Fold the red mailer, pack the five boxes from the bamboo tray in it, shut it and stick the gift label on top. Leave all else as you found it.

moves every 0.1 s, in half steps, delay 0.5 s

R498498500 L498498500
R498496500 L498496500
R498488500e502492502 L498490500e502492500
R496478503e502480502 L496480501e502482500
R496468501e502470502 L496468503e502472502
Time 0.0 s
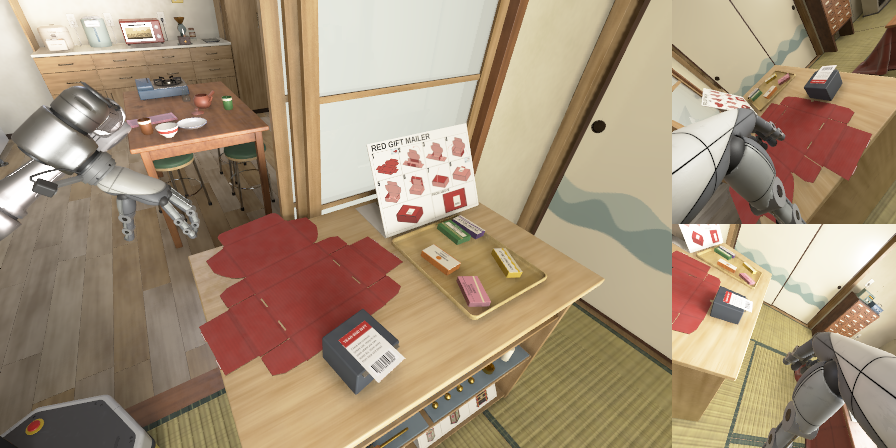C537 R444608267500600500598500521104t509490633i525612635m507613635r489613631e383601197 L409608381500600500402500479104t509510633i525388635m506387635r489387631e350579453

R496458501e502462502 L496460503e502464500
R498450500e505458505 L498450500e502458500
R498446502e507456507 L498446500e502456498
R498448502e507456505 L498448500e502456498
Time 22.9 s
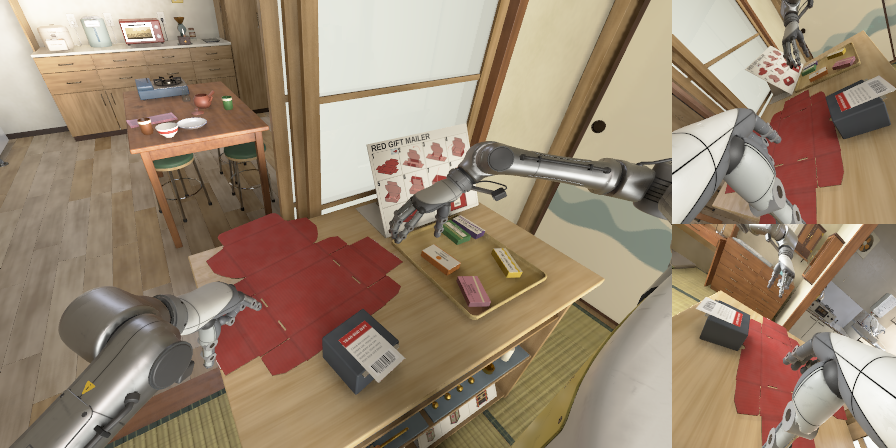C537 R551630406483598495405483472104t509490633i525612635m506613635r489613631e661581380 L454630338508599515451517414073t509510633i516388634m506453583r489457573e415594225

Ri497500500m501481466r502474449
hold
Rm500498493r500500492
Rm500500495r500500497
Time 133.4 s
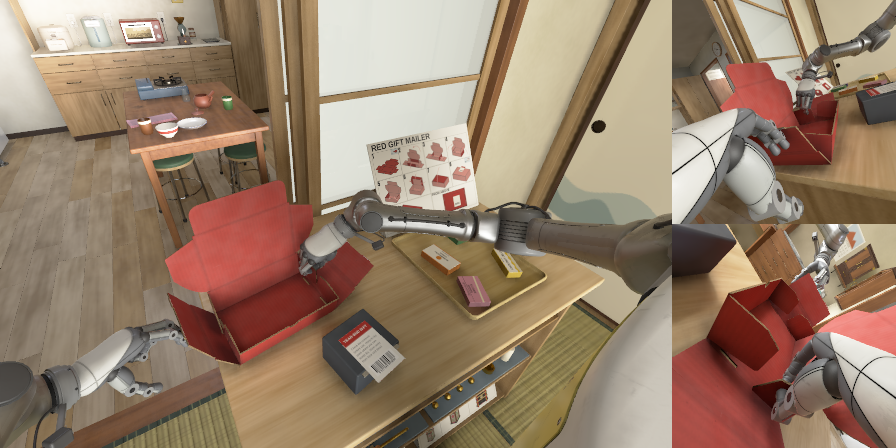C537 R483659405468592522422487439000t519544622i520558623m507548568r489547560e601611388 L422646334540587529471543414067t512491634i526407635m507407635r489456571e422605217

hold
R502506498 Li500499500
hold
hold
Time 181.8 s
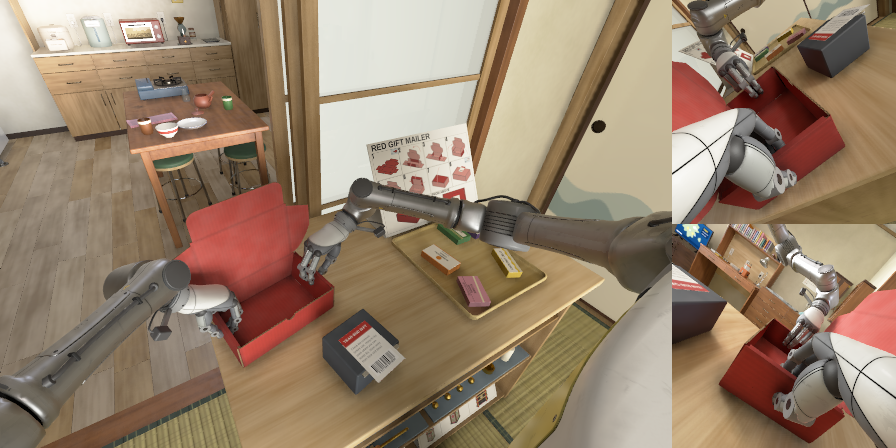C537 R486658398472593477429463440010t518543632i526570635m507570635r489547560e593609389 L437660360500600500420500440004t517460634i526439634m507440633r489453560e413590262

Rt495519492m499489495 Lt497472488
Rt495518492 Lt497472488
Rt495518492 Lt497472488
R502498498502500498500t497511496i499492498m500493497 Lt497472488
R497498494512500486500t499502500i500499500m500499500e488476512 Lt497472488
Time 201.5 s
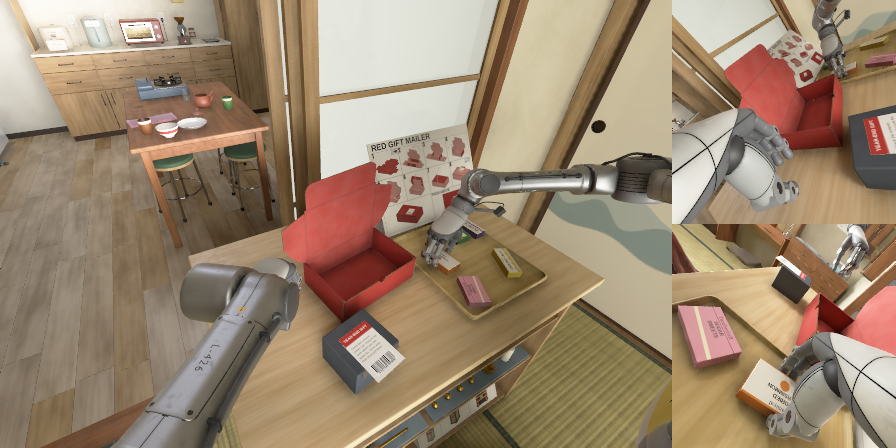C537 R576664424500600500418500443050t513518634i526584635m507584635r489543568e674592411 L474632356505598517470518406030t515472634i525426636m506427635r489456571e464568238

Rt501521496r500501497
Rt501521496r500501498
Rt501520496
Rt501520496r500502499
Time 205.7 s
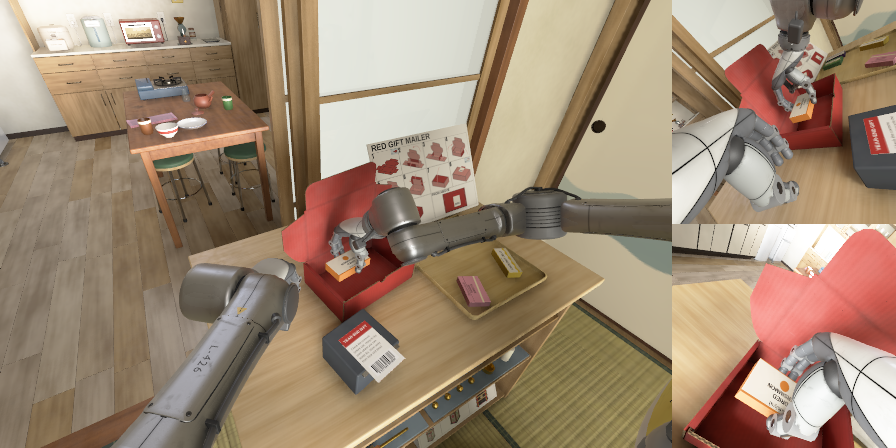C537 R507643397500600500439500579050t513518634i526583635m507584635r489547560e610604393 L474632356505598517470518406030t515472634i525426636m506427635r489456571e464568238

R504512499t501521496
Rt501521496
R502500500t501521496
Rt501521496
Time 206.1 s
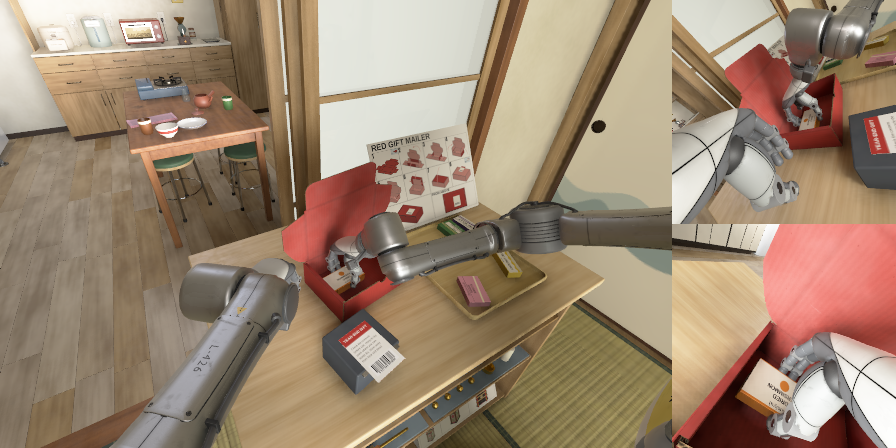C537 R505660400501600500439501580050t513518634i526583635m507584635r489547560e610610388 L474632356505598517470518406030t515472634i525426636m506427635r489456571e464568238

Rt501521496
Rt500511499i499495500m499495499
R502498500t500501500i500500501m500499500
R502494500t500499500i500501500m500501500
R504486499
R504464497t500499500i500501499m500501500
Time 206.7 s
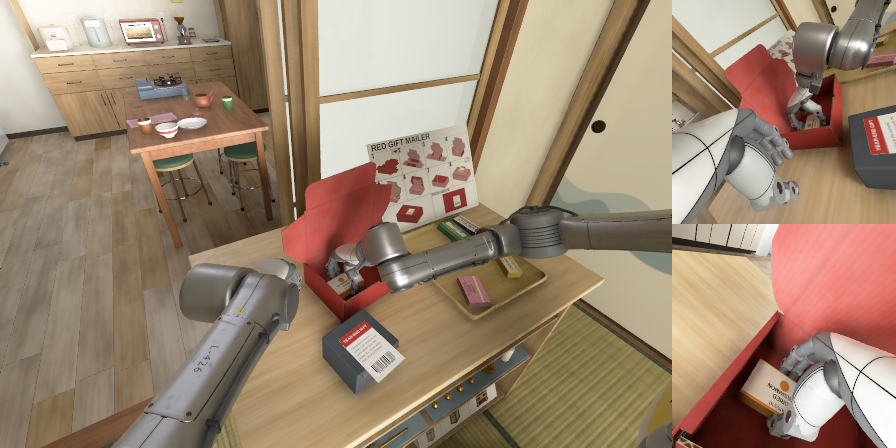C537 R505665400500600500439500580050t513518634i526583635m507584635r489547560e610611387 L474632356505598517470518406030t515472634i525426636m506427635r489456571e464568238

R505436495i500501500m500501500
R515412494t499496500i500505500m500505500
R531396491t499493500i500508500m500508500r500498505e513464534
R564410494t499491500i499510500m500510500r500497507e541474542
R606450502t498490499i499511500m500510499r500498508e582500544
R636484514t498489499i499511500m500511499r500499506e614518541
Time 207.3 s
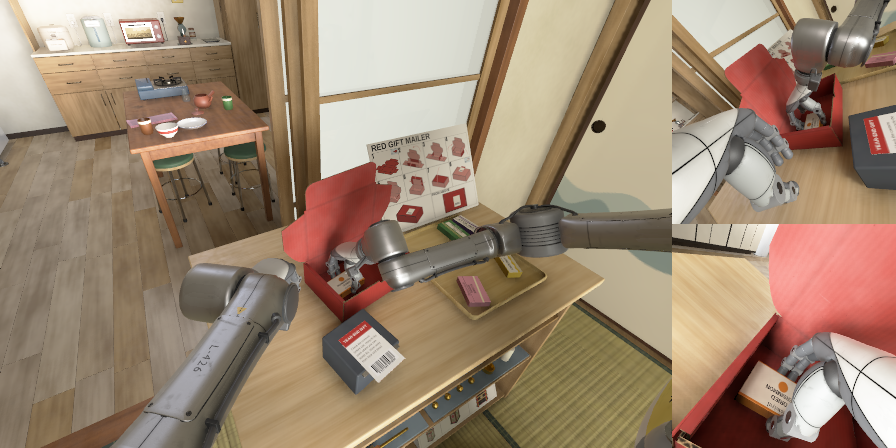C537 R505662400500600500439500580054t513515634i526585635m507585636r489547560e610611388 L474632356505598517470518406030t515472634i525426636m506427635r489456571e464568238

R647498522t498489500i500511500m500511500e627520537
R644500539t498489500i500508501m500511500r500500502e632510532
R636502558500502498500t499492500i500508500m500509501r500500501e633498526
R631500575500504498500m500505500r500500501e635486522
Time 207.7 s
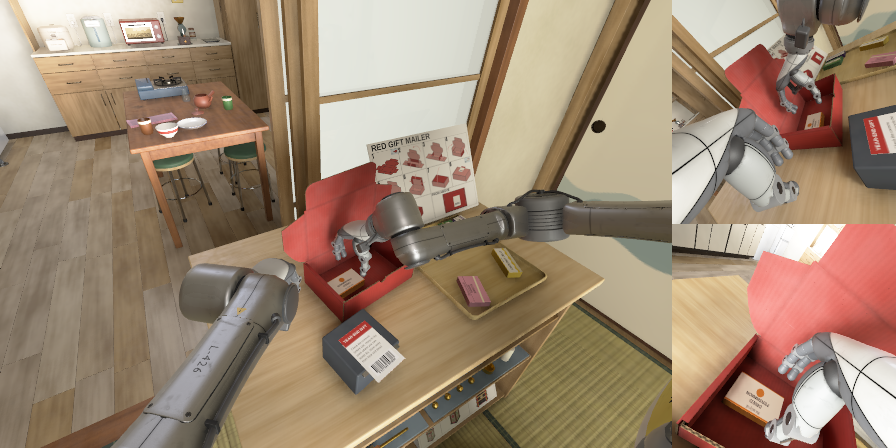C537 R511643398499600500439499580067t512509634i526593635m507593636r489545564e615605395 L474632356506598517470518406030t515472634i525426636m506427635r489456571e464568238

R630500583498506498500e634478514
R627500590498506498500e628472507
R622500595500508498500e622464502
R613502602500510498500
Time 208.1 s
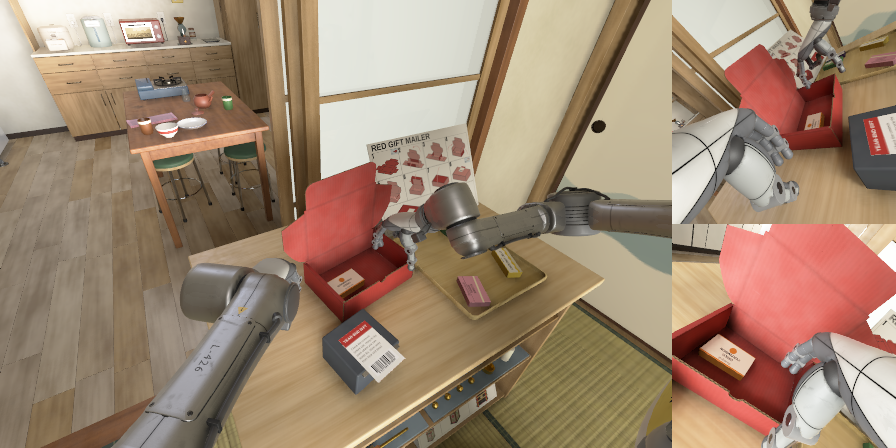C537 R539641403499600501439499580096t510495634i526607636m507607635r489544570e641609403 L474632356505598517470518406030t515472634i525426636m506427635r489456571e464568238

R604504610500512500500
R595508617500516500500
R588510622500518500500
R568528601502514500500e526486496
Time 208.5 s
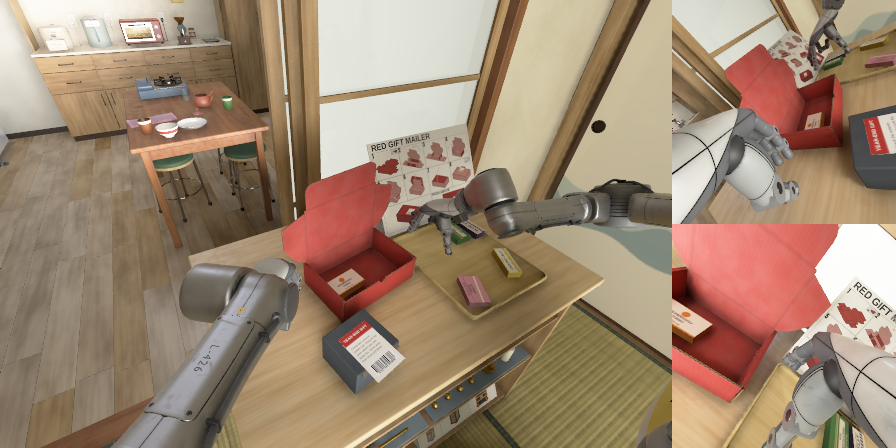C537 R568642422499600500443500582104t509491633i525611635m507611635r489544571e675603406 L474632356505598517470518406030t515472634i525426636m506427635r489456571e464568238

R540558561502510500500
R518564524
R505538503
hold
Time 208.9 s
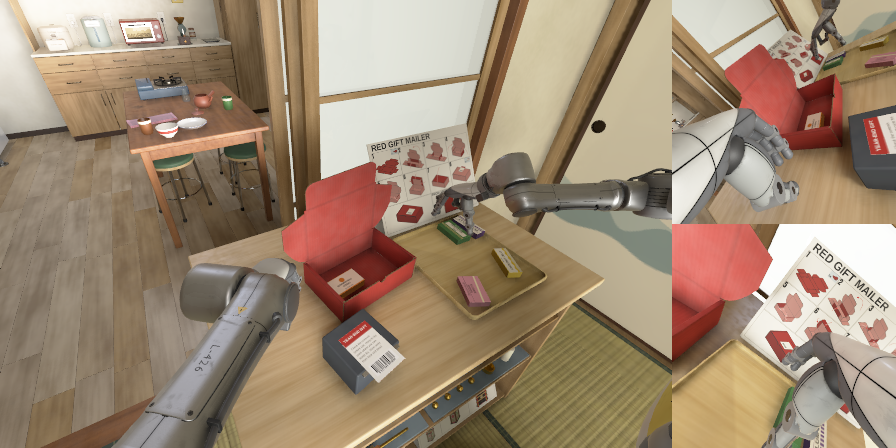C537 R589643445500600499451500587104t509491633i525611635m507611635r489544571e690597404 L474632356505598517470518406030t515472634i525426636m506427635r489456571e464568238

hold
hold
hold
R502526498
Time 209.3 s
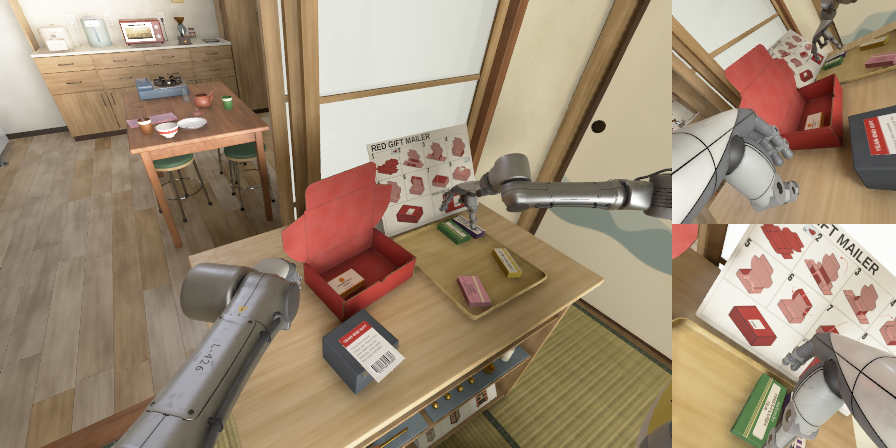C537 R596653457500600499456501590104t509491633i525611635m507612635r489544571e692599403 L474632356505598517470518406030t515472634i525426636m506427635r489456571e464568238

R502552498
R504554497
R502534500
R502516498
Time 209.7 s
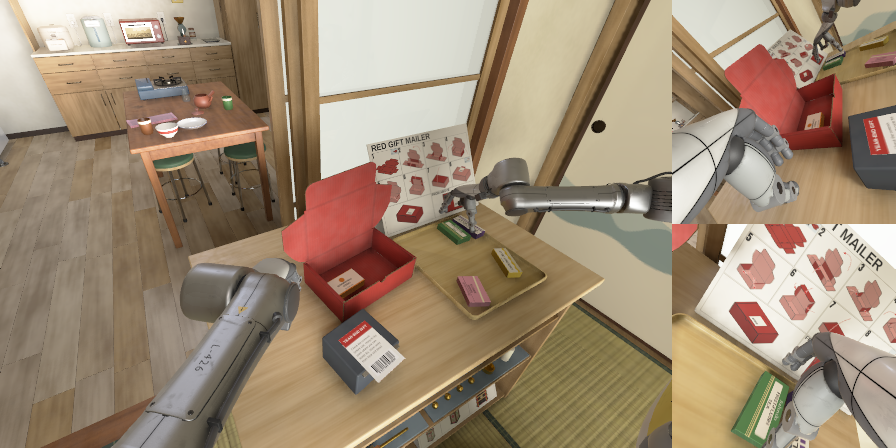C537 R596653457500600500456500590104t509491633i525611635m507612635r489544571e692600402 L474632356505598517470518406030t515472634i525426636m506427635r489456571e464568238

Rm500501500
hold
hold
Rt501504500i500498500m500495501
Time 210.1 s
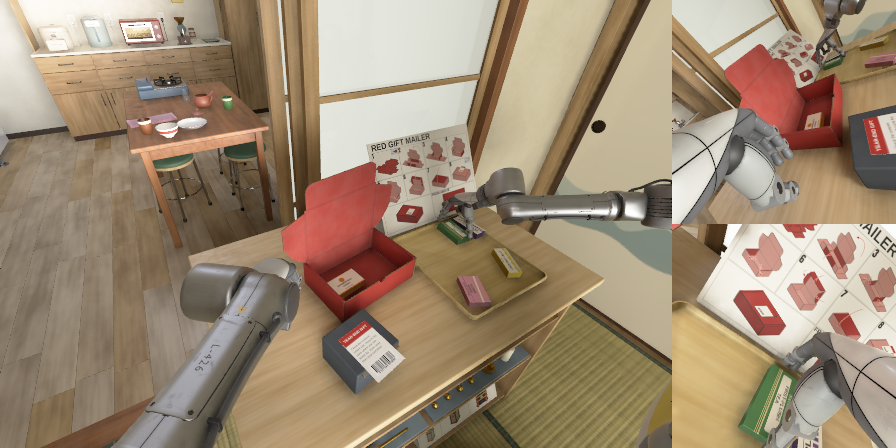C537 R596661457500600500456500590104t509491633i525611635m507612635r489544571e691604401 L474632356505598517470518406030t515472634i525426636m506427635r489456571e464568238

Rt501506500i500497500m500493501
hold
Ri500502499
Rt500500501i500507498m500493501
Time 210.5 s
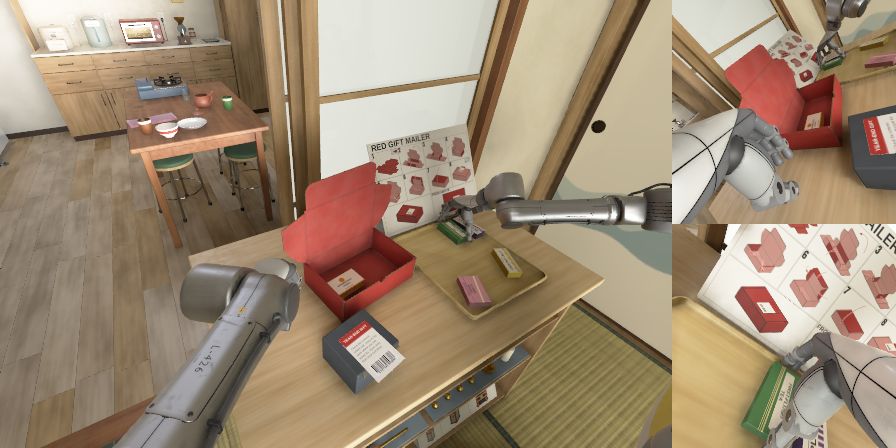C537 R596663457500600501456499590104t509491633i525611635m507612635r489544571e691605400 L474632356505598517470518406030t515472634i525426636m506427635r489456571e464568238

hold
hold
Rt500499500
hold
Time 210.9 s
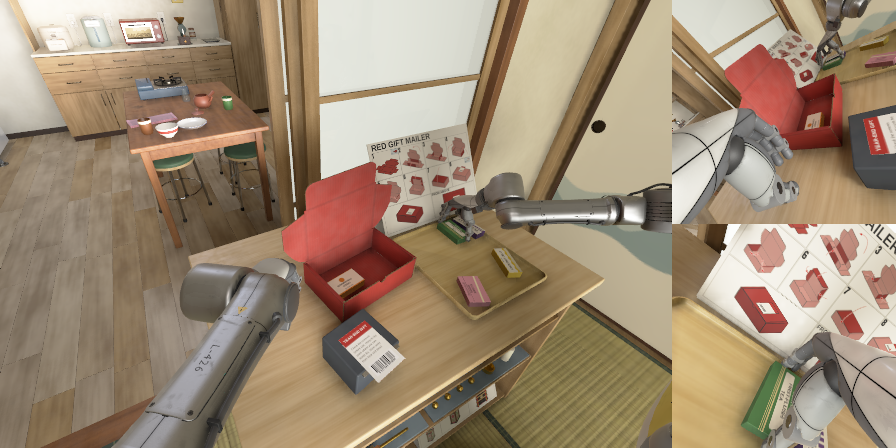C537 R596663457500600502456498590097t510495633i525605637m507610634r489544571e691605400 L474632356505598517470518406030t515472634i525426636m506427635r489456571e464568238

Rm500493501
Rm500494501
Rt500501500m500499500
Rt500509502i500495502m500497500r500500499
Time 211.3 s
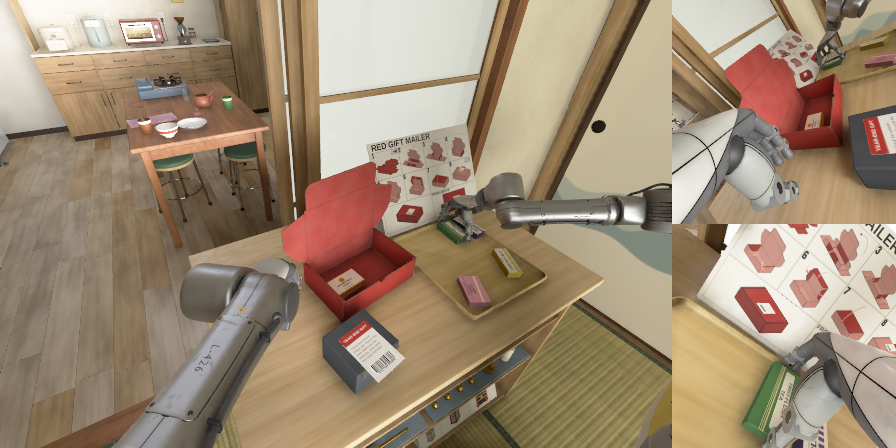C537 R596663457500600502456498590100t509495634i525612635m506610634r489544571e691605400 L474632356505598517470518406030t515472634i525426636m506427635r489456571e464568238

Rt500518503i500491503m500493500r500500497
Rt500522502i500489503m500490500
Rt500518502m500488500r500500497
Rt499517501i500495501m500486499r500500497
